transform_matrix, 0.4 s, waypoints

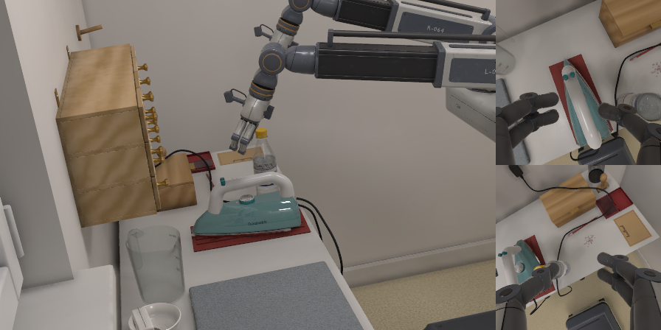R 665 -288 318, 47 -10 -88, -42 -90 -13, 49, tips 0 -34 145, 12 33 146, -12 33 146. L 785 -43 228, 39 -13 -91, -44 -89 -6, 45, tips 0 32 130, 12 -30 130, -12 -30 131. Camera 988 1544 867, -12 -91 -39, -98 18 -11
right matrix: 0.779 -0.420 0.465 0.665 -0.428 -0.899 -0.095 -0.288 0.458 -0.125 -0.880 0.318; gripper: 0.049; thumb: 0.000 -0.034 0.145; index: 0.012 0.033 0.146; middle: -0.012 0.033 0.146
left matrix: 0.806 -0.445 0.391 0.785 -0.430 -0.893 -0.130 -0.043 0.407 -0.063 -0.911 0.228; gripper: 0.045; thumb: 0.000 0.032 0.130; index: 0.012 -0.030 0.130; middle: -0.012 -0.030 0.131

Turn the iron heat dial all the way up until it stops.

right gripper: 0.050
left matrix: 0.938 -0.067 0.339 0.787 -0.036 -0.995 -0.098 -0.042 0.343 0.079 -0.936 0.186; index: 0.012 -0.031 0.130; middle: -0.012 -0.031 0.130
